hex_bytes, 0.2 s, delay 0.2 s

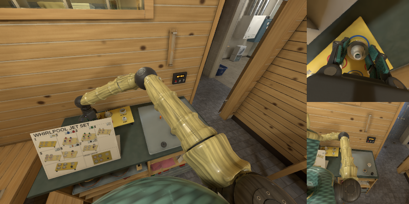R -474 669 523, 0 100 0, -83 0 56, 56. Base. Head -22 40. Camera 753, 0 64 77, 100 0 0

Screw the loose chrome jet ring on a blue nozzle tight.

7F98088037FF802CFC8DD800800800800800
